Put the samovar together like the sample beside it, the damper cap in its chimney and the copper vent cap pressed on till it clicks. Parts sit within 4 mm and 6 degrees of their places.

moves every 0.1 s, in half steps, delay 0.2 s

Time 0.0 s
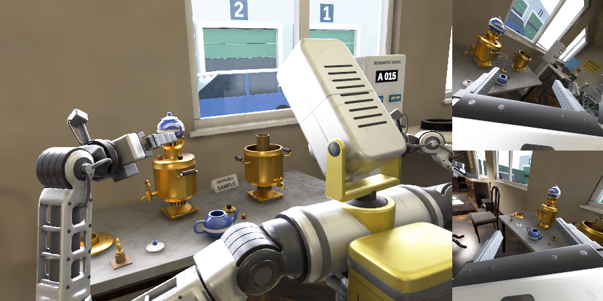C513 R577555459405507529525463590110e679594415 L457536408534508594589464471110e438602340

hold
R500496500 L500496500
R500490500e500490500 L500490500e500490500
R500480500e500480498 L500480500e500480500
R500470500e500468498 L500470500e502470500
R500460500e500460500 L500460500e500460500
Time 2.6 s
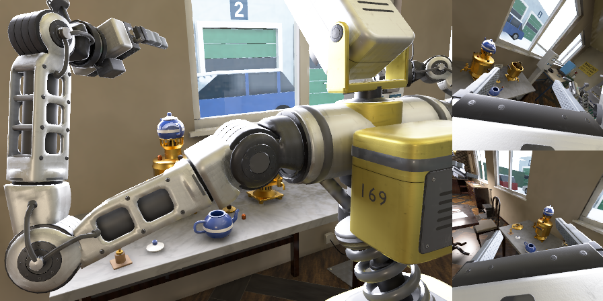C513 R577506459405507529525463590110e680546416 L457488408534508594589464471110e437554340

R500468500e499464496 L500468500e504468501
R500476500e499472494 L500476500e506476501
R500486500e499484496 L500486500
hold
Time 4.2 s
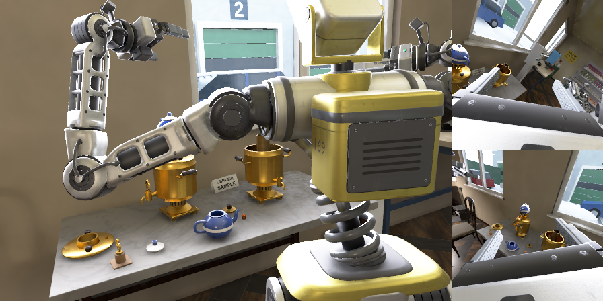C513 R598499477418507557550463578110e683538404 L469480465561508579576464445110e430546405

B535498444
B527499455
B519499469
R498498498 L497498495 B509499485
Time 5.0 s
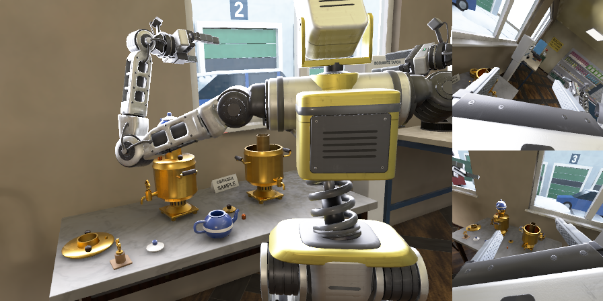C513 R614498488429507570564463568110e684538402 L484480498574507567565464433110e436546447

R500502508 L501502506 B552503561
B557503566
L496502499 B557503566
L500500500 B552503562
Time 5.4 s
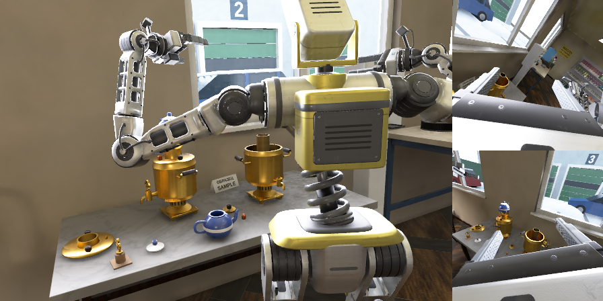C513 R601499518418507557551463578110e686538445 L472480505561507579575464445110e433546447

B544503553
B532502539
B518501521
R503498495 L503498497
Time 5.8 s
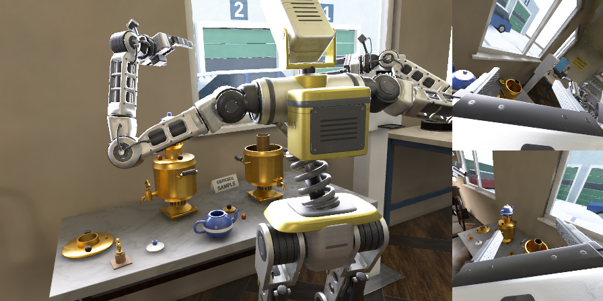C513 R585499544410507543538463585110e680537484 L459480511548508588583464458110e431546446

L503498497
R503500497
hold
hold
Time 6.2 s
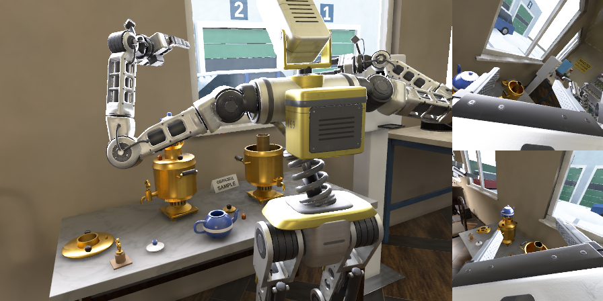C513 R584499545410507542537463585110e680538487 L458480510547507588584464459110e430546446

hold
hold
L475512503495496505500
L446526504492492510500
L419538505486486515500
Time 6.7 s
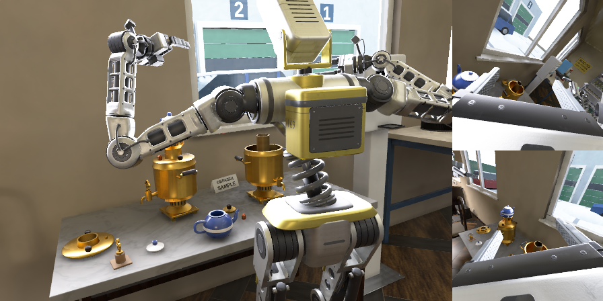C513 R584499545410507542537463585110e680538487 L458480510547508588584464459110e430546446

L405548504481482520494
L405552502479480520500
L408554498477476520491
L413558495478474518500
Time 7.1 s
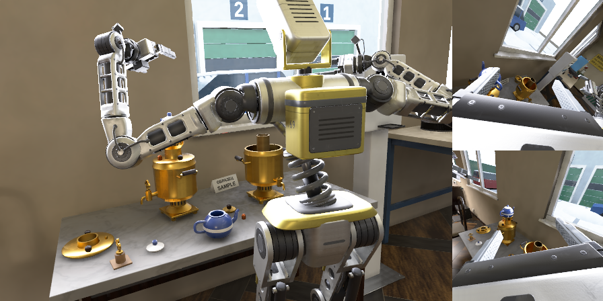C513 R584499545410507542537463585110e680538487 L440489511535523591592471472104e430546444

L420566493478474518495
L424574489476474515500
L429582486477474511497
L434590485479474510500e523534468
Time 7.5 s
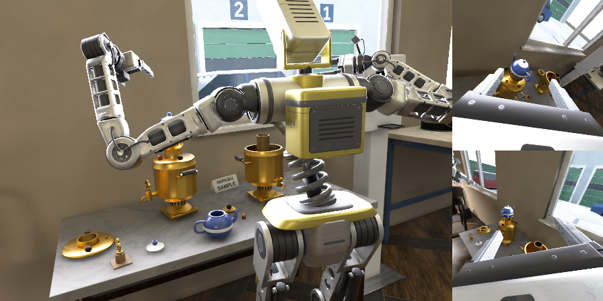C513 R584499545410507542537463585110e680538487 L422503510514542590598480494094e432548442

L439594487480474508497e528532455
L444596486480476506500e529534461
L448598484483478504500
L452600485483478504500
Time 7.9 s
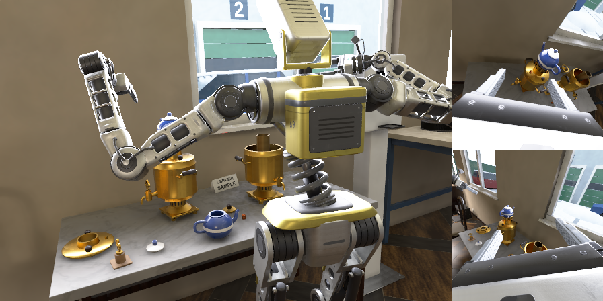C513 R584499545410507542537463585110e679538487 L408522506494556583598487515088e437555435

L456600488485480503500
L459602489487482501500
L460602487487482501500
L462602487487482501500
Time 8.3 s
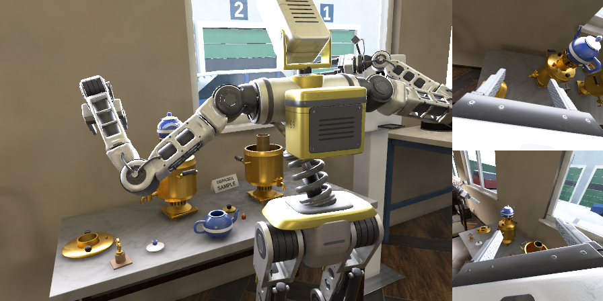C513 R584499545410507542537463585110e680538487 L397544503481565574595492531088e445564431

L463602490488482499500
L463602490490482498500
L463602490490484500500
L466604488490486500500
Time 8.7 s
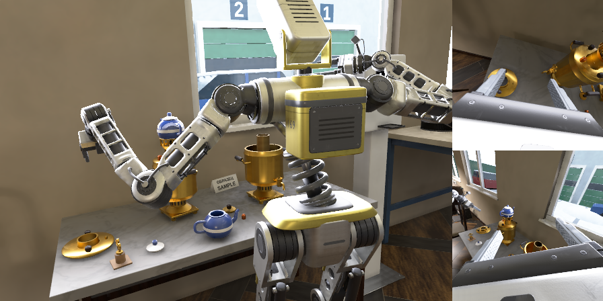C513 R584499545410507542537463585110e680538487 L389567501472571564590495544088e452569428

L468602489490486498500
L467602491492486498500
L467602491492486498500e515520518
L469602491492486498500
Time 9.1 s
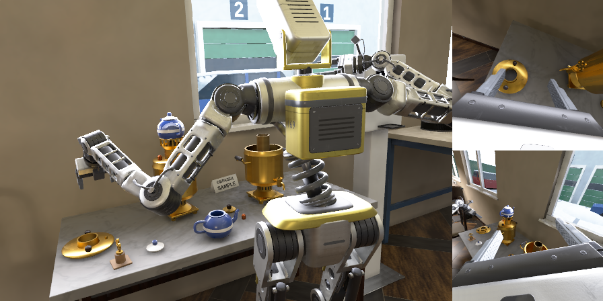C513 R584499545410507542537463585110e680538487 L382589498467576556584498554088e455573428

L471602494492486498500
L473594492494488499500
L475580492495490497500
L483556494497492497500
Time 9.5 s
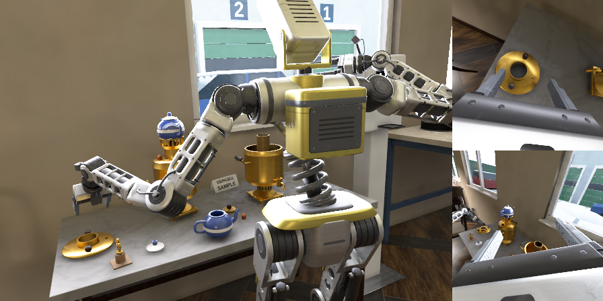C513 R584499545410507542537463585110e680538487 L375612496463580548579500562088e457576433

L490532498498494500500
L496518499
L496508499
L498504500
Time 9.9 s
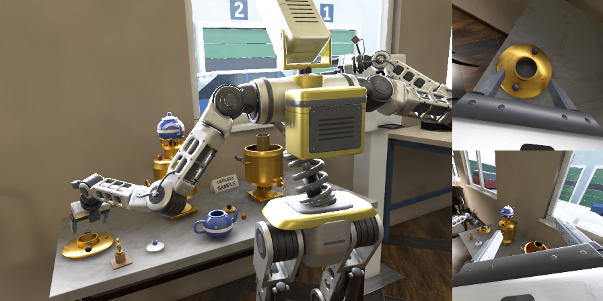C513 R584499545410507542537463585110e680538487 L372623495462581544575500566088e456577436

hold
hold
hold
L492516508
L484532517
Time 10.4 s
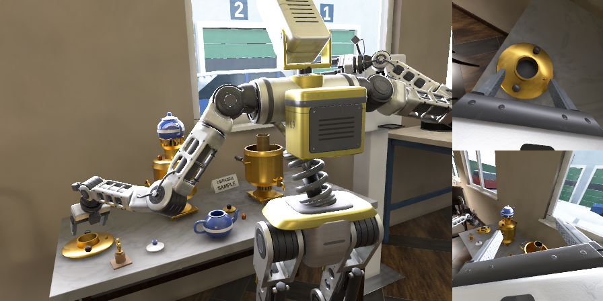C513 R584499545410507542537463585110e680538487 L372623495461581544575500566088e456577437

L481542522e487502542
L480544524
L480542524
L482536518
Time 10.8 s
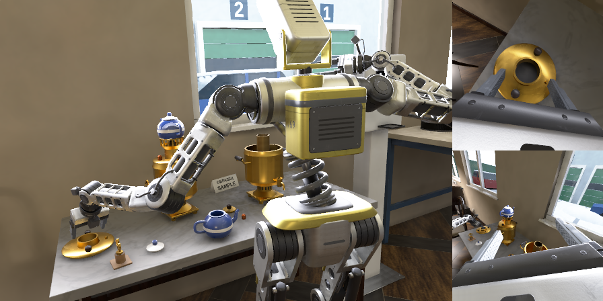C513 R584499545410507542537463585110e680538487 L368630499462581544575500566088e453577444

L487526513
L494516509
L497506503
hold
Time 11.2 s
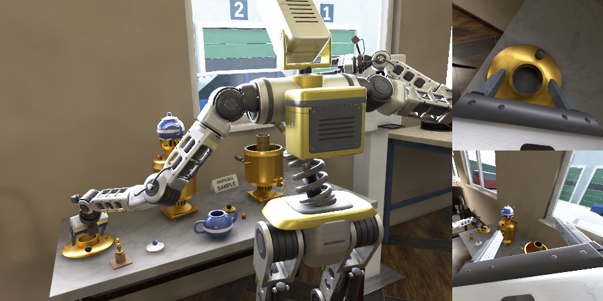C513 R584499545410507542537463585110e680538487 L365637503462581544575500566088e450575451

L500500500498498500500
L500500500498498500460
L500500500500500500460
L500500500500500500460
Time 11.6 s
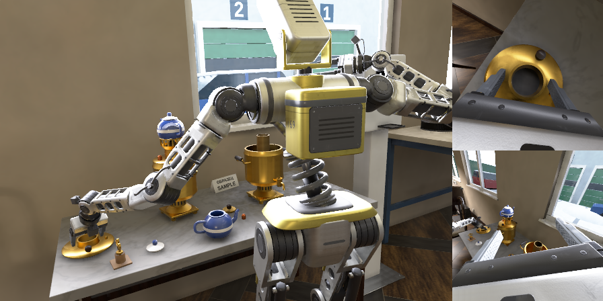C513 R584499545410507542537463585110e680538487 L365638503461581543575500567088e450575451

L500500500500500500490
L500496500500500500490
L500482500500500500490
L498462502
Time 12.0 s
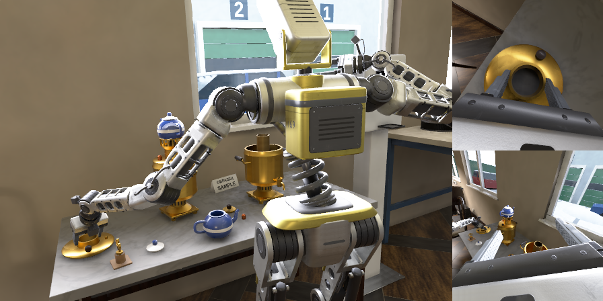C513 R584499545410507542537463585110e680538487 L365638503461582543575500566070e450575451

L498452502
L500454500
L500466498
L500476500
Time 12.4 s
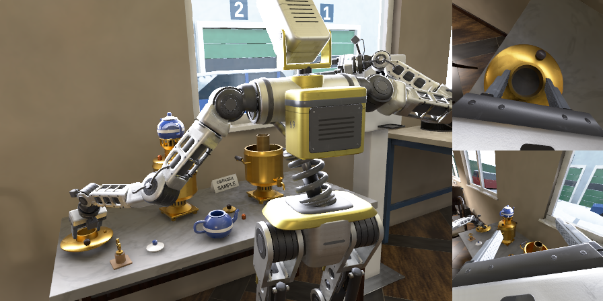C513 R584499545410507542537463585110e680538487 L365630503461582543575500566070e450575447

L500488500
hold
hold
L518478502502508500500e510508490
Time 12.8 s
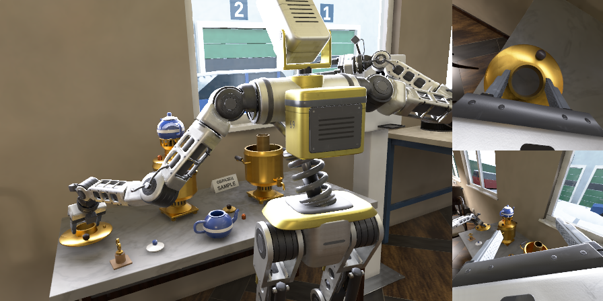C513 R584499545410507542537463585110e680538487 L365627503461582543575500566070e450574446

L538456504502516500500
L558436505500522500500
L572424508500526500500
L581418512500528500500
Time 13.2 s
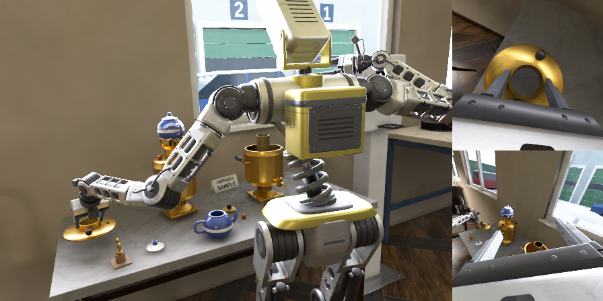C513 R584499545410507542537463585110e680538487 L372619504466581547581500559070e452575441

L585420513500530500500
L587422515500530500500e511496470
L588426517500530500500
L590428520500530500500
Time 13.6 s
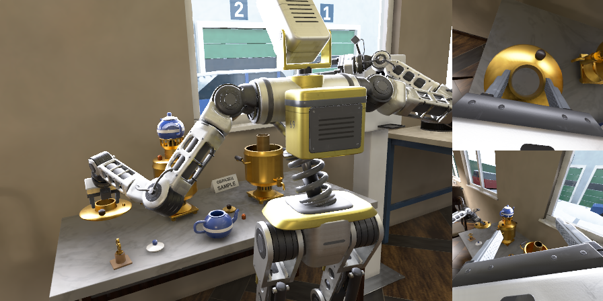C513 R584499545410507542537463585110e680538487 L390602507476581553592501540070e456574432

L592430520500530498500
L593434523500530498500
L594436527502528500500
L596440529502528500500e490496508
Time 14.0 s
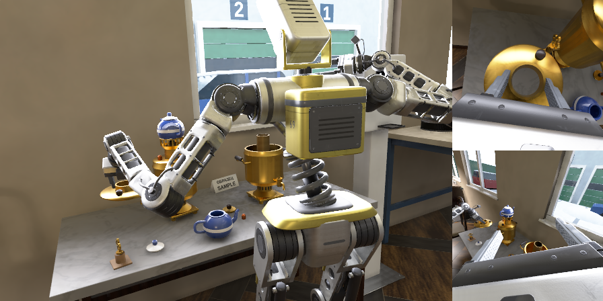C513 R584499545410507542537463585110e680538487 L409587511488581557598500519070e455572428

L598444530500528500500
L599446534500528498500
L601448536500528498500
L600452538500528500500
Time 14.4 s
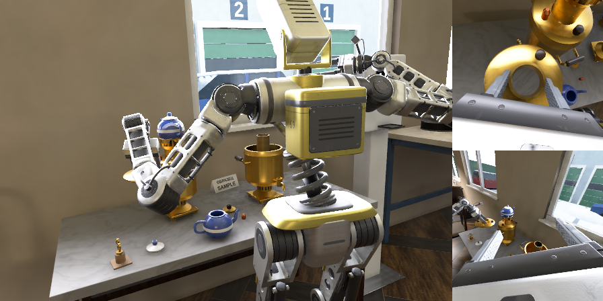C513 R584499545410507542537463585110e680538487 L430575518500581558600501499070e452571430

L600456540500526500500
L599460544502526498500
L600462547502526498500
L600466549500526498500e454458568
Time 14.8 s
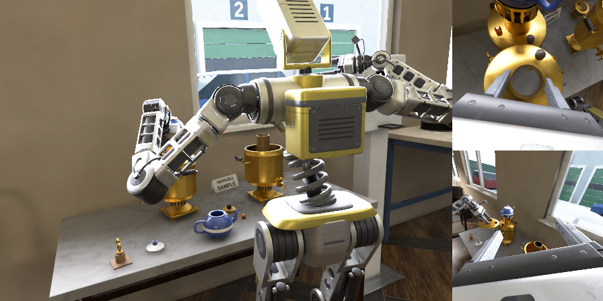C513 R584499545410507542537463585110e680538487 L451566527511581557598501480070e443565439

L599470551500524498500e458454579
L595474552502522500500e467458585
L589478552502520500500e485474597
L588480556500518498500e510498613
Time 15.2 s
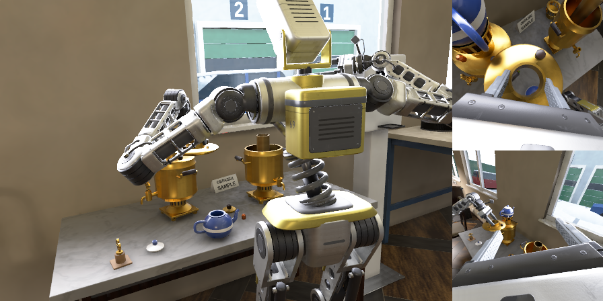C513 R584499545410507542537463585110e680538487 L472560538521581554593501462070e434555455

L593482561500518498500e532514624
L594484564502520498500
L594486566502520498500
L592488567500518500500
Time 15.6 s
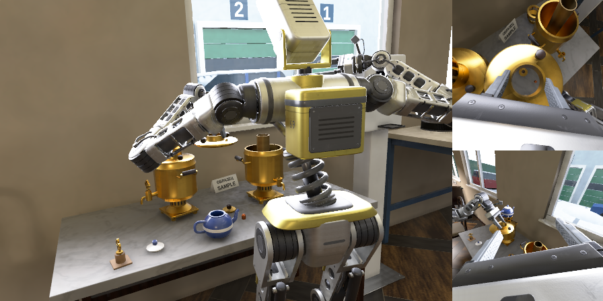C513 R584499545410507542537463585110e680538487 L491556551529581550586501450070e439556480

L589492571500516500500
L586494572502516498500
L584496574502516498500
L581498577502514498500
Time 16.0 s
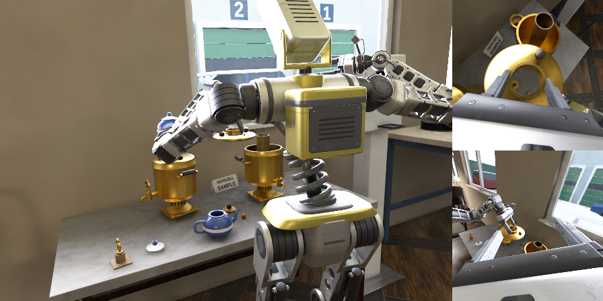C513 R584499545410507542537463585110e680538487 L510555566535581546579501439070e451556501

L581500579500512500500e574486563
L578502581500512500500
L576504582502512498500
L563504577502508498500
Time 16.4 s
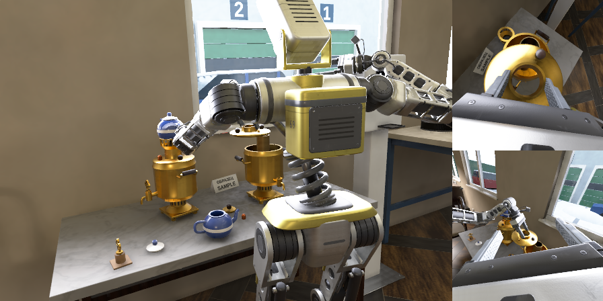C513 R584499545410507542537463585110e680538487 L528555583539582542572501431070e467552516

L551504565502506498500
L535502547502504498500
L520500529
L509500516500502498500
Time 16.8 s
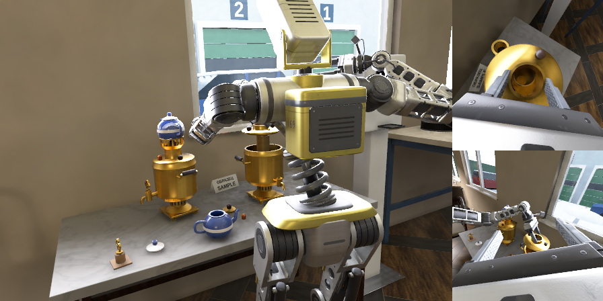C513 R584499545410507542537463585110e680538487 L539557597542581540568501427070e479546523

L505498507
L501498504500500500500
hold
hold
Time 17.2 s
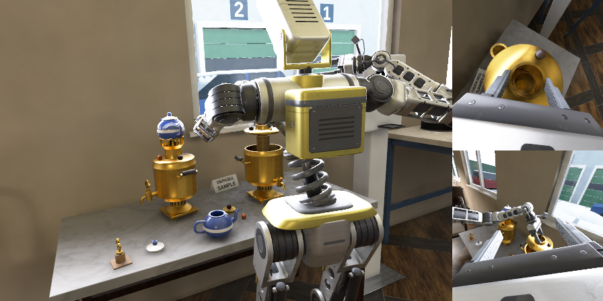C513 R584499545410507542537463585110e679538487 L540557599543581540568501426070e481545524

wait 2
L497514495
L493528492498500498500
L495530495
L498520500
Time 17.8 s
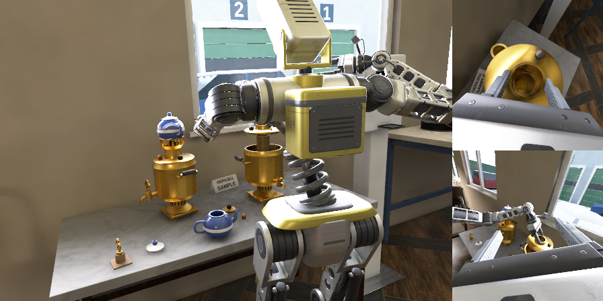C513 R584499545410507542537463585110e680538487 L540559599543581540568501427070e480547523

L500516500
L500512500
L500508500
hold
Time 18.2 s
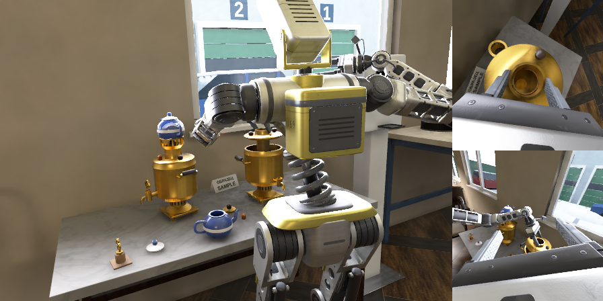C513 R584499545410507542537463585110e680538487 L540564598543581540568500426070e479549522

hold
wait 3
L500496498
hold
hold
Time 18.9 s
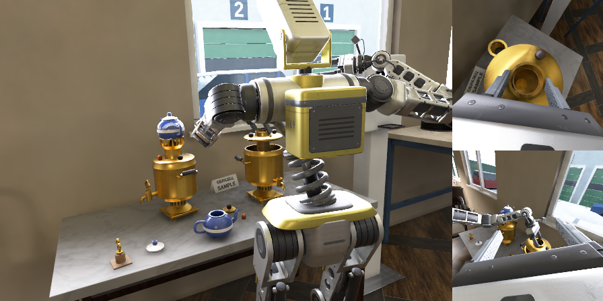C513 R584499545410507542537463585110e680538487 L540564598543581540568500426070e479549522

hold
L500518500
L500538500
L498548498
L500544498e503526486
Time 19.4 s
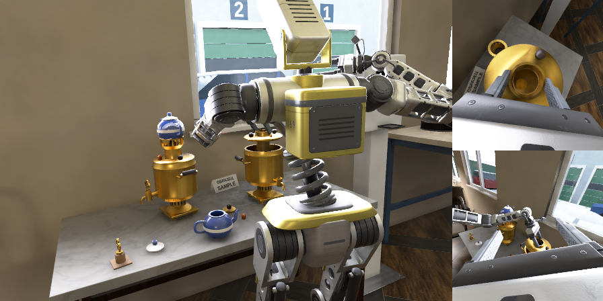C513 R584499545410507542537463585110e680538487 L540567598543581539568500426070e479551521

L500538498e505522489
L500526500e504516493
L500512500e500506498
hold
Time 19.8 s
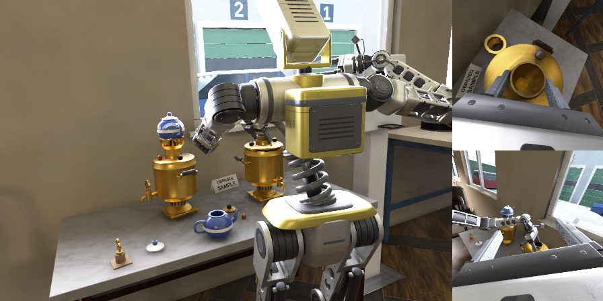C513 R584499545410507542537463585110e679538487 L540576598543581540568500426070e480556519

hold
L500502500500500500519
hold
hold
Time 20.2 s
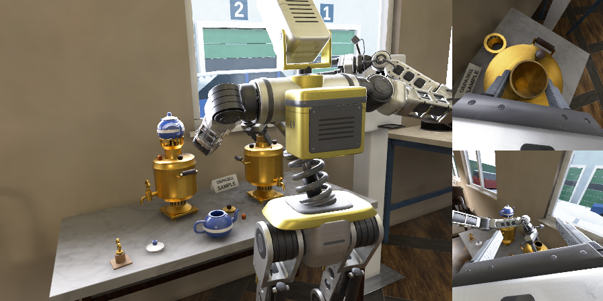C513 R584499545410507542537463585110e680538487 L540577598543581540568500426070e479556519

hold
L498496498
L490474492
L479450483
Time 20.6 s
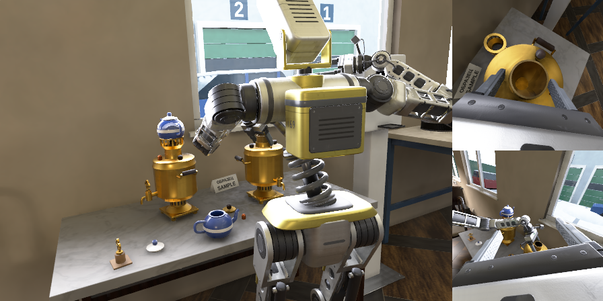C513 R584499545410507542537463585110e680538487 L540577598543581540568500426089e479556519

L474436478
L475436476
L482450482
L488470489
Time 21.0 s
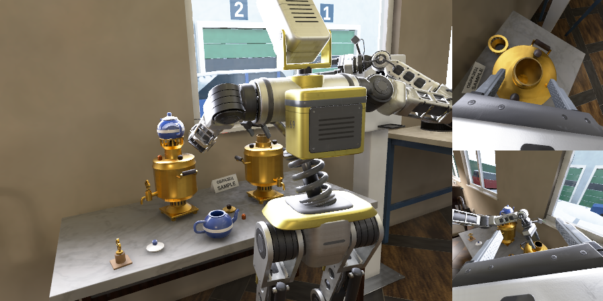C513 R584499545410507542537463585110e680538487 L535565594543581540568500427089e474552519

L493484494
hold
L500498500
hold
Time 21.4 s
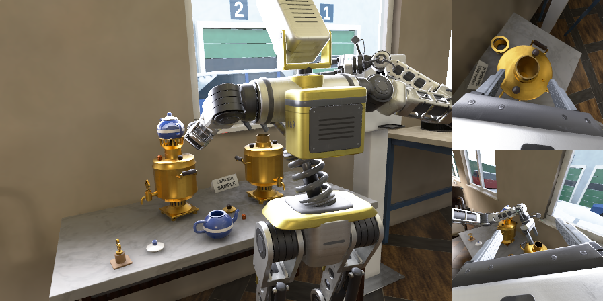C513 R584499545410507542537463585110e680538487 L533560592543581540568500427089e472551519

hold
L500500500
L498500498500498500500
L496500489500486498500
L493502478502472498492
L492504470502464498500
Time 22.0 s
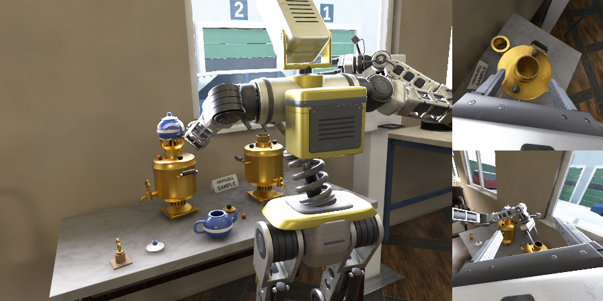C513 R584499545410507542537463585110e680538487 L533560591542581542571500429089e472551518

L493508468500464498483e498528483
L495512468500464498500
L495516468500464500491
L495522466500464502500
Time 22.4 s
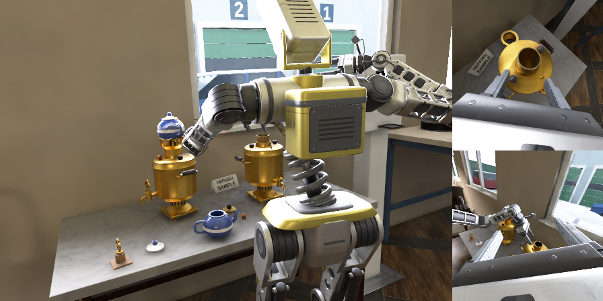C513 R584499545410507542537463585110e680538487 L531562584530580553587500451072e470557514

L495526466500464502491e500512490
L496530464498464500500e493504492
L492532463498462500492e491500496
L492538463498462500500e493500496
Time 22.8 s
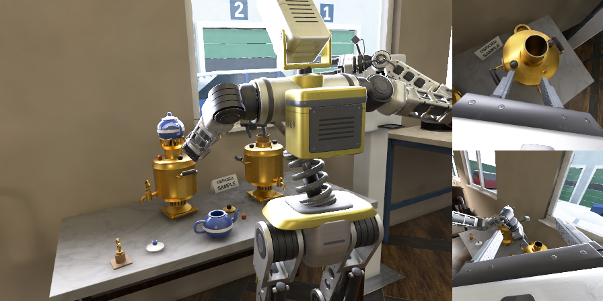C513 R584499545410507542537463585110e680538487 L530567577514580558597500476054e470560512

L492540463498464500493e495500497
L490546463498464500500e494498499
L490550461498464500500e494494501
L488554461496464499500e496494501
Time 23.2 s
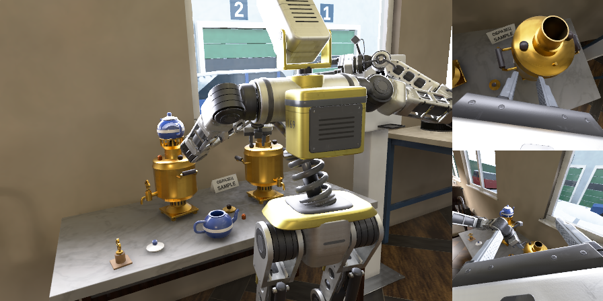C513 R584499545410507542537463585110e680538487 L529576569498580559600500504039e468560511

L486558460496464499500e498496502
L484564460496464499500e500498502
L484566462496464499497e502498502
L482570461496462499500e504502501
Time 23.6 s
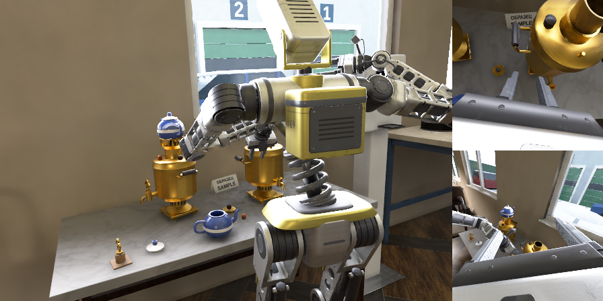C513 R584499545410507542537463585110e680538487 L526589560483582555595500530039e467559511

L482574459496462499500e504504499
L481580457497464497500e504502501
L478584458497464497500e503498503
L477586458497464497500e507498506
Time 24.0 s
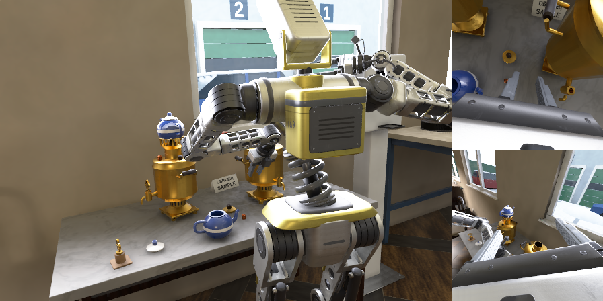C513 R584499545410507542537463585110e680538487 L522605551469583547583500555036e468560511

L478586458497464497500e509498506
L479580465497468497500e511500506
L482566471498474498500e511498506
L488544481498484498500e507498504
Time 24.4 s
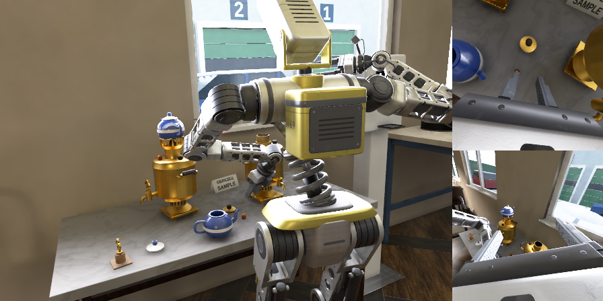C513 R584499545410507542537463585110e680538487 L517623543460584536566500575036e470560512

L494524489498490498500e505496503
L497514493e505494505
L498508498500498500500e503494507
Le501496504
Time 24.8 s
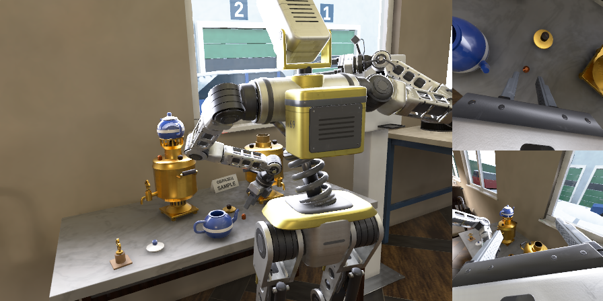C513 R584499545410507542537463585110e679538487 L515630539458585531559500580036e471559513

hold
hold
hold
L490520506
L479540512
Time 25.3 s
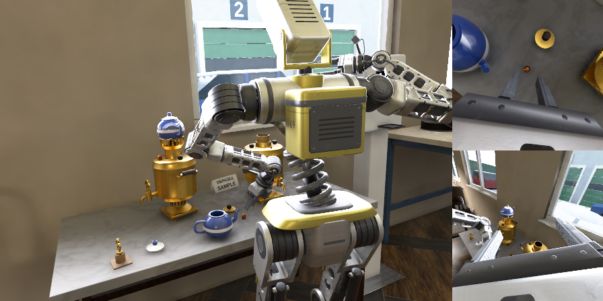C513 R584499545410507542537463585110e680538487 L515631539458585531559500581036e472558514

L474548515
L478544516
L483532511
L490520506
